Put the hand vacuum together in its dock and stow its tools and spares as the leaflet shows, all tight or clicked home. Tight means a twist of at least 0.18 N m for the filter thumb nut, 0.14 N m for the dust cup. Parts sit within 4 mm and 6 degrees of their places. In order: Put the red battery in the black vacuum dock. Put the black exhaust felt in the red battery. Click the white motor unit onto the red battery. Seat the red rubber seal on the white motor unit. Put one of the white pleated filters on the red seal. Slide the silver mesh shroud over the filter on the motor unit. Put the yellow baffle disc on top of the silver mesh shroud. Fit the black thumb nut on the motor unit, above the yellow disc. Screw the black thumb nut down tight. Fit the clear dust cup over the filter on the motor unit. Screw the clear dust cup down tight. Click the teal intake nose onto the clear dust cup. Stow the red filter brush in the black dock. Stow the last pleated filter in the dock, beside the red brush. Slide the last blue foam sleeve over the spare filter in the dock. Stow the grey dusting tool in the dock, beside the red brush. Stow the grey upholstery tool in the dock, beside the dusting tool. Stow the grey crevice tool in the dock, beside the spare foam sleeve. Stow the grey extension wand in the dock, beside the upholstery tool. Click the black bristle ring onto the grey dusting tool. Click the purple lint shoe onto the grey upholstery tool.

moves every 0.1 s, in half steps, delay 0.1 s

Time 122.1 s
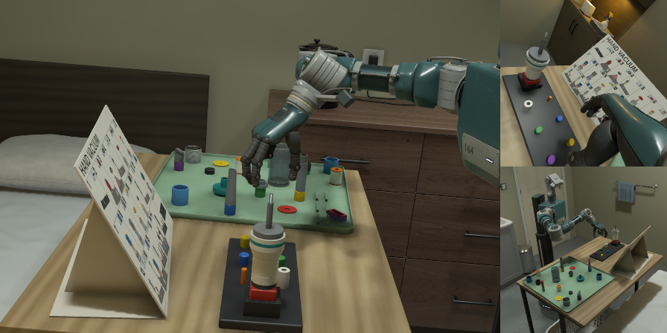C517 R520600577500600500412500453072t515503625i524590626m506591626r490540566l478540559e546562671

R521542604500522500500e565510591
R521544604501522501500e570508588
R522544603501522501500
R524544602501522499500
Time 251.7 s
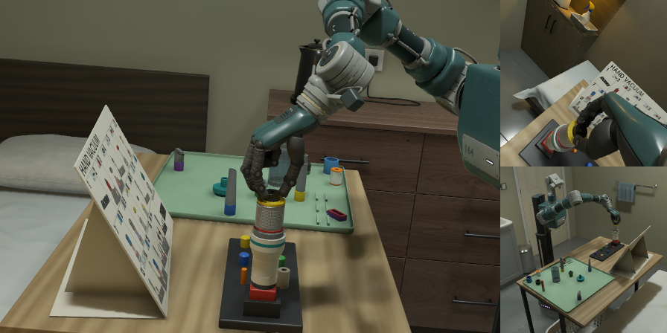C517 R516585518500600500400500492019t513530624i524562625m507566625r490540563l479540556e550519602

R501500499500586500500t505522492i498490496m499488495r500500497l500500498e489580434
R501500501501566499500t508525491i498489496m499486494r500500497l500500498e495564445
Rt509526490r500501497l500500498
R503500503501508501500t510525490m500485494l500501498
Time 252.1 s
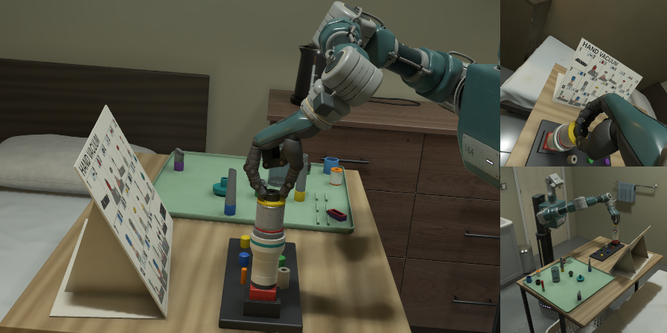C517 R516585517501600500406501533018t510531624i524561625m506566625r490540560l479540554e548529593

Rt511525490i497489496r500501498l500501498
hold
Rt507517495i498493498m499490497
Rt502504499i500498499m499498499r500500501l500500501e496512499
R501500501500488500500t500499500i500501500m500501500e485526513
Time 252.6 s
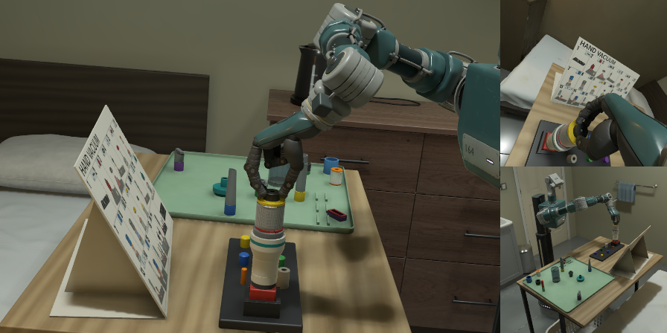C517 R516585518500600500406500534018t510531623i525561625m506566626r490541557l479541552e548530592

R501500501501450499500t500499500i500501500m500501500e465542547
R501500501500414500500t500498500i500502500m500502500
R501500504500394500500t500498500i500502500m500502500
R501498504499388501500t501495500i500506500m500505500r500500502l500500501
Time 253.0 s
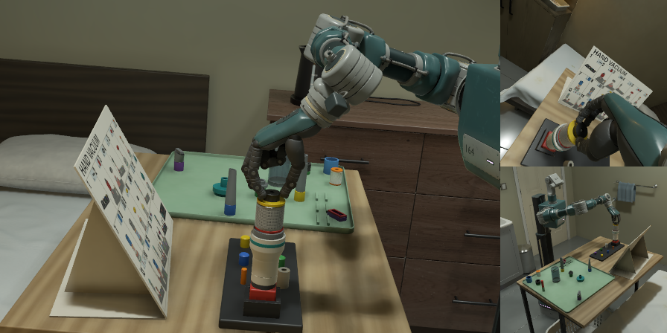C517 R516585517500600501400500504022t510529624i525564625m506568626r490541558l478541553e543536600

R503498503500388500500t503494500i499506500m500502499l501498503e473530591
R503498500499388499500t504496501l501498503
R501498499499392499500t503499501m500499500r500500502l501499503
R500500500497396500500l500500502
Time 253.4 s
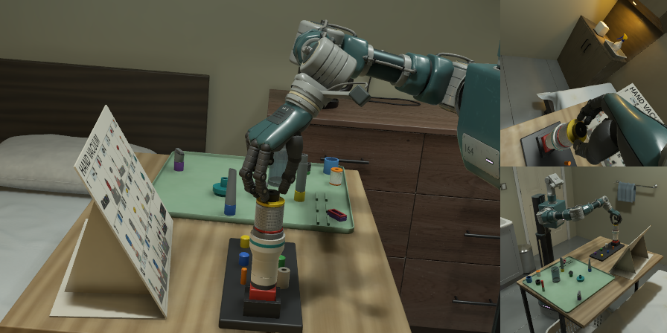C517 R516585518500600501431501427033t513523624i524570625m506571625r490541560l479539556e537544620

R500500500497400500500i499500500r500500502l500500502
R501500499497404500500t501500500r500500502l500500502
R503500497497432500500e498528482
R503500497499470501500r500500502l500500502
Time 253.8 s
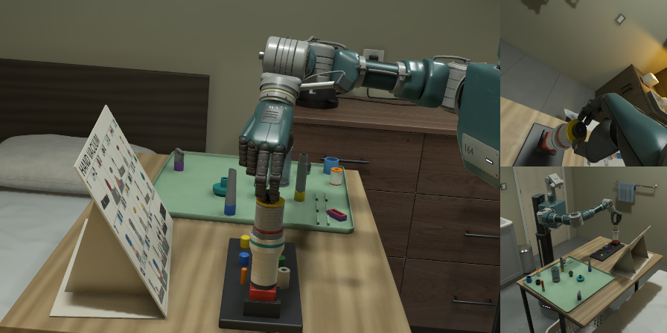C517 R516585518500600501484501401032t514523625i524570625m506571625r490541563l479539558e535551621

Rr500500502
R503498500500504500500
Rr500500501
hold
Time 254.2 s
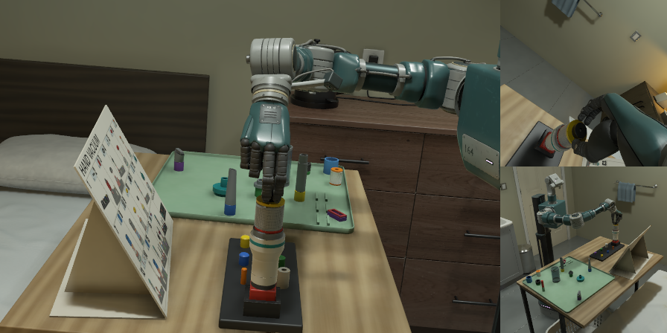C517 R516585518500600500496500400032t515523625i523570625m506571625r490541565l479539560e536552620

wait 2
Rt500502500m500499500
Rt500505500i500496500m500495500
Rt500505500
Rt500505500i500496500m500495500
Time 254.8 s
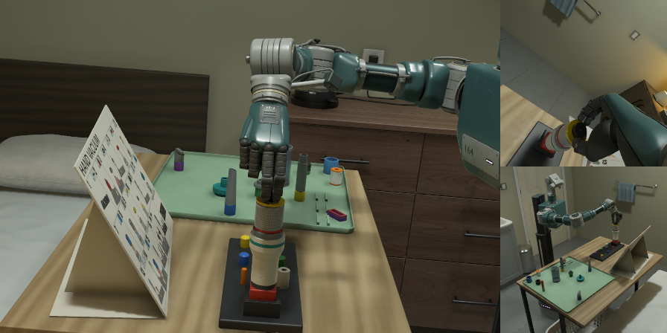C517 R516585518500600500496500400025t515527625i523567625m506567625r490541566l479539560e536552620

Rt500505500i500496500m500495500
Rt500500499i500496500m500499500
Rt500507498i500498499m500497498
Rt502518494i499494498m500492496r500500498l501501498
Rt502525492i499491497m500489495r500500497l501500497
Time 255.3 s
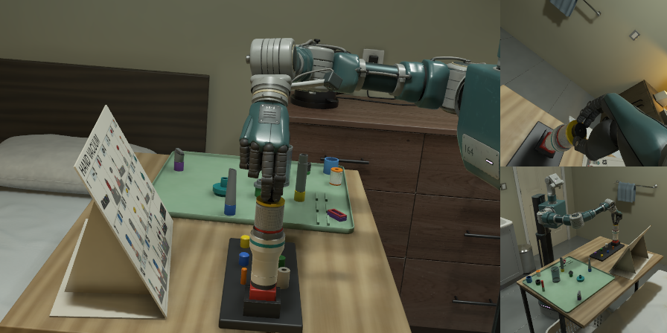C517 R516585518500600500496500400021t515529624i524565625m506565625r490541565l479539560e536552620

R504498499500522500500t502519494i499492498m500491497l501500497
R504498499500554500500r499500497l500500497
R504498499501578501500t502518494i498491497m500490496r499500497
R504498499501586501500t505519494m499489496l500500498
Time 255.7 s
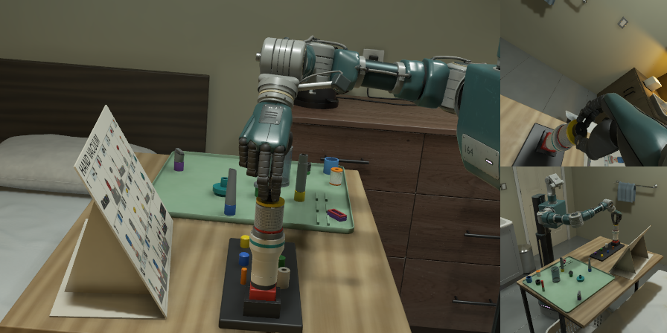C517 R516585518500600500467500406019t511531624i524565625m507565625r490541561l479539556e536548622

R503498497500564500500t508522492i498490497m499487495r500501497l501501498
R503496497499532501500t510525491i498489497m499486494l501501498
Rt512525490r500501497l500501498
R501496499500502500500t513526490l500500498
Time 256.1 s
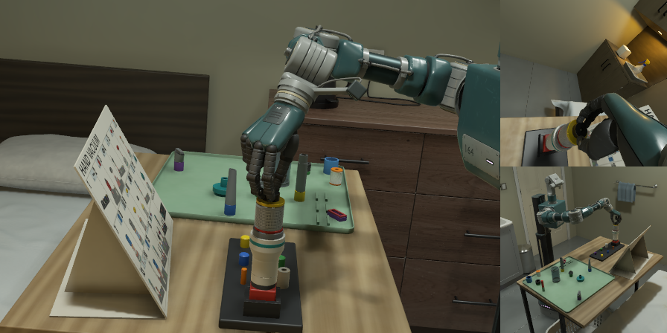C517 R516585518499600500441500419017t509532623i524563625m506564625r490541558l479540553e537543621

Rr500501498l500501498
Rt513525490i497489496
hold
Rt514526490r500501499l500501500
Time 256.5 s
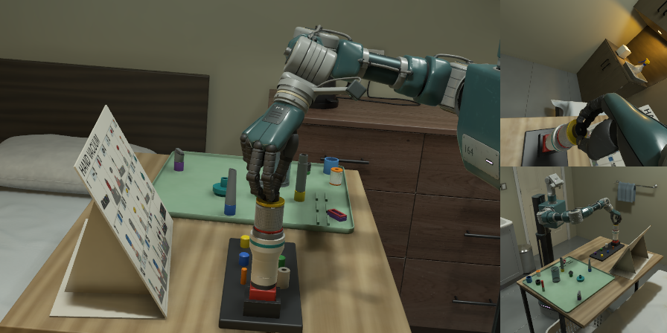C517 R516585518500600500441500419017t510532623i524564625m506564625r490542556l478541551e537544621

R503496497
hold
hold
Rt514526490i498488496
hold
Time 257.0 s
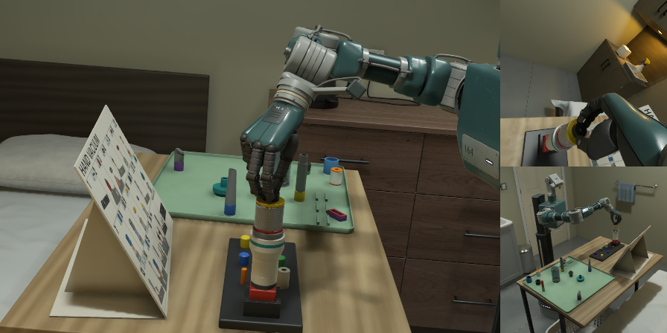C517 R516585518500600500441500419018t511532624i524564625m506564625r490543556l478542551e537544621

hold
Rt510518494i498492497m499491496
R504494499t502504499i499498499m500498499
Rt500499500i500501500m500501500
Rt500499500i500501500m500502500
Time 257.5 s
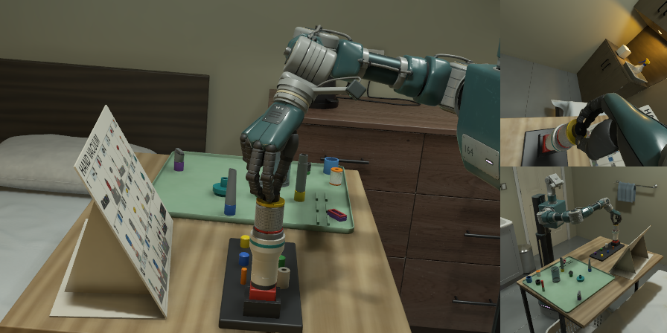C517 R516585518500600500441500419019t511531624i524565625m506564625r490543556l478542551e537543621

Rt500499500i500502500m500502500
Rt500498500i500502500m500503500
Rt501492500i500507500m500506500r500499502l500499501
Rt503491500i500505500r500497503l501498505
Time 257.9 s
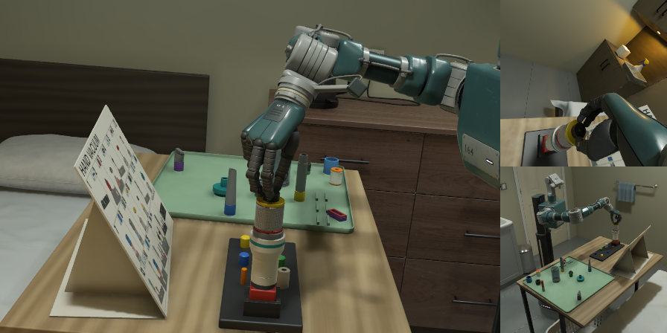C517 R516584518500600500441500419025t511528624i524567625m506568625r490543556l478542551e537543621

Rt504494500r500498506l500499503
Rt503498500r500499504l501498505
Rl500499504
R501502499t500501500r500500502
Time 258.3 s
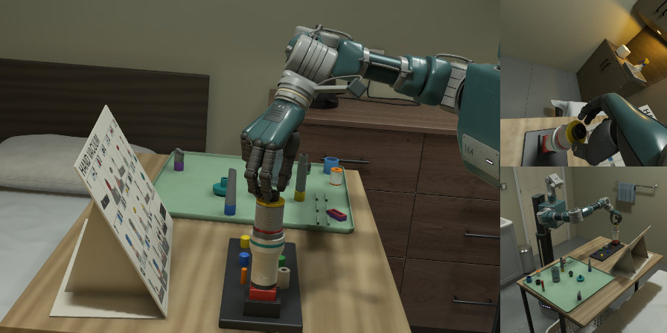C517 R516585518500600500441500419037t515520624i524572625m506572625r490540561l478540555e537543621

Rr500500502l500500502
R503502500r500500502
Rr500500502
Rr500500502
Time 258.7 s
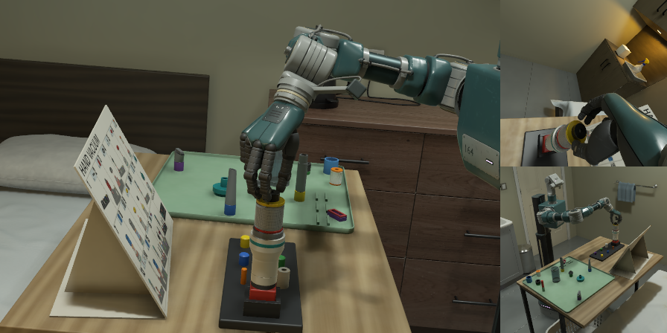C517 R516585518500600500441500419036t515521624i524572625m506572625r490540564l478539559e537543621

Rr500500502
R501484501t500494500i500507500m500507500
R499458504t500488500i500512500m500512500e504476501
R498438528500498500500t500483500i500516500m500516500
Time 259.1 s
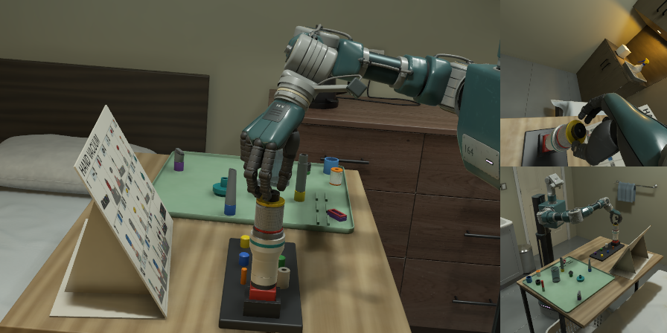C517 R516583518500600500441500419042t515518624i524576625m506576625r490540566l478539559e537543621

R499436564500496500500t500482500i500517500m500517500
R501452596500494500500
R503470612
R507486616500496500500e513504610
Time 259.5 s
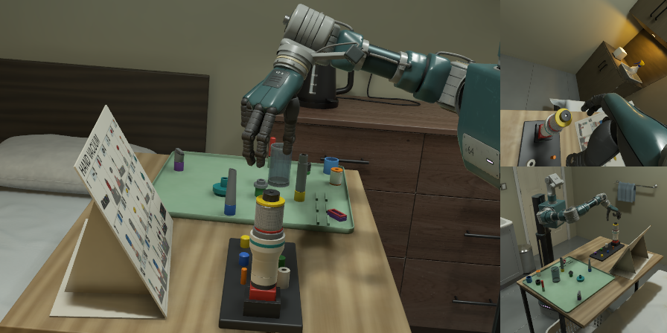C517 R515572535500600500443499418081t515499624i524595625m506595625r490540566l478539559e538539637

R510496616501494499500e520506611
R511502614501494499500
R511506614501494499500
R510512616
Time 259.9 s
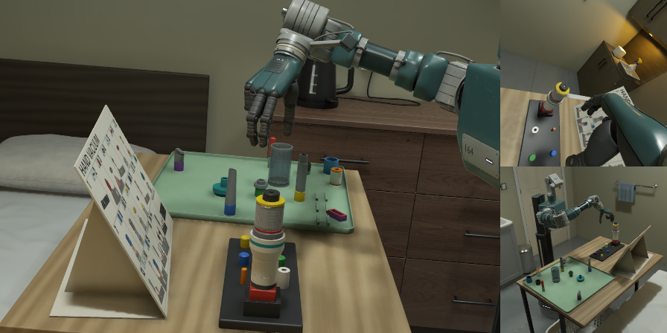C517 R516572555500600499446499416082t515498624i524595625m506595625r490540566l478539559e541540654

R510514616503496500500
R511516614501494501500
R513516613e562526597
R511518614501496499500e569522593
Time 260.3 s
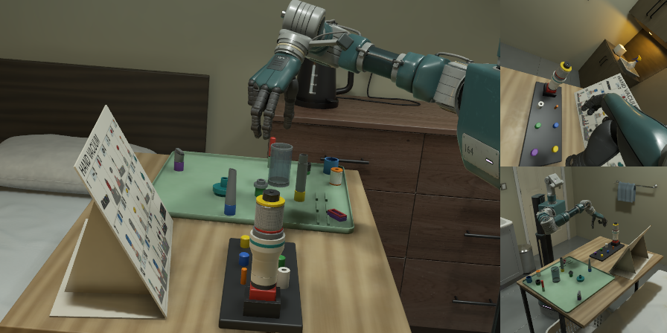C517 R518575579499600500449499414082t515498624i524595625m506595625r490540566l478539559e549546675

R511518614501496499500
R511522614501494499500
R514522614
R514524614501496499500
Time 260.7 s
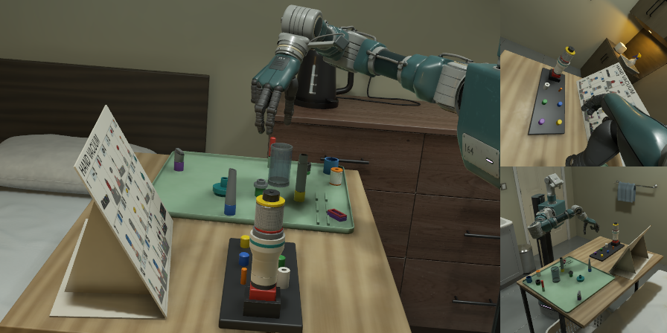C517 R520579605500600500452500412082t515498624i524595625m506595625r490540566l478539559e568552696

R514524612501494499500
R513526613
R513526613501496501500
R513528613501496501500
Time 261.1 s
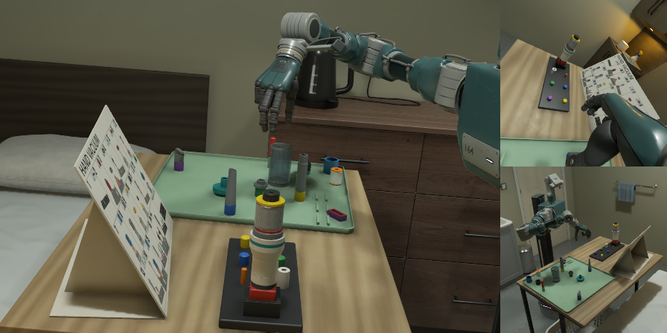C517 R522585628500600500455500411082t515498624i524595625m506595625r490540566l478539559e586556707

R514528612501494499500
R513530610501494499500
R511532612
R514532612501496501500e561506515
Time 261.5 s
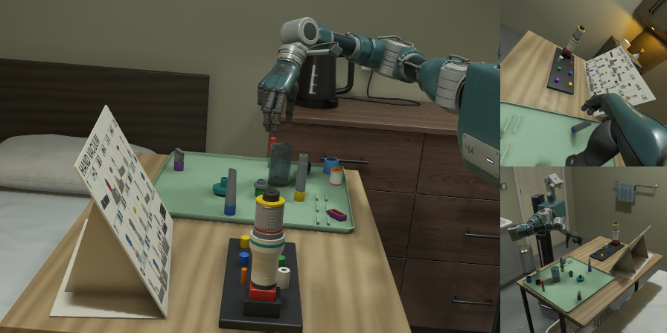C517 R524591650500600500458500409082t515498624i524595625m506595625r490540566l478539559e602557712

R514532612503496500500e554506511
R513534610501494499500e544506507
R513538610501494499500e535500507
R514542606e530502504
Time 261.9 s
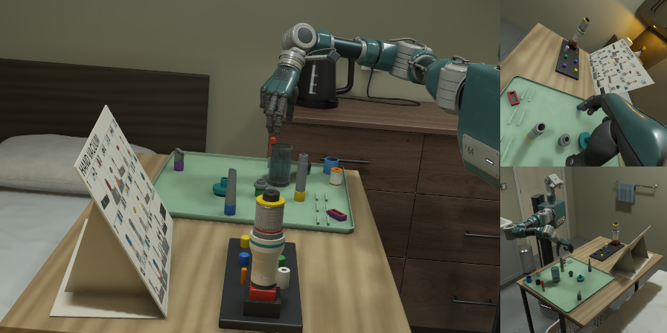C517 R526598673500600500461500408082t515498624i524595625m506595625r490540566l478539559e612558713

R514540603501496501500e524500504
R512540588e514500503
R509536562500496500500e506500503
R506528534e496502501
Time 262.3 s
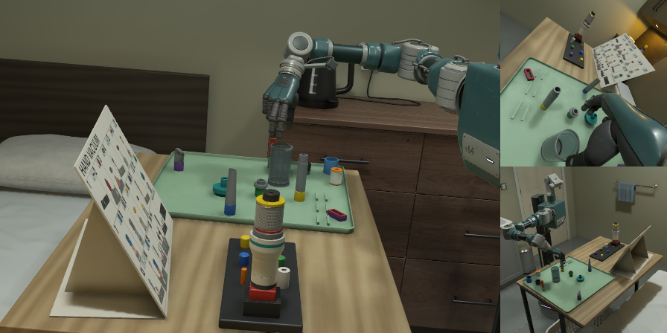C517 R528606691500600499463499407082t515498624i524595625m506595625r490540566l478539559e615558714

R503514514
R501502501503500500500
hold
hold
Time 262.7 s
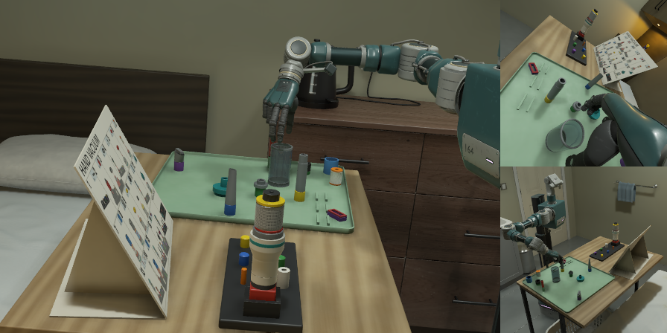C517 R528608692500600500464500407082t515498624i524595625m506595625r490540566l478539559e615558714

hold
hold
hold
R500498497
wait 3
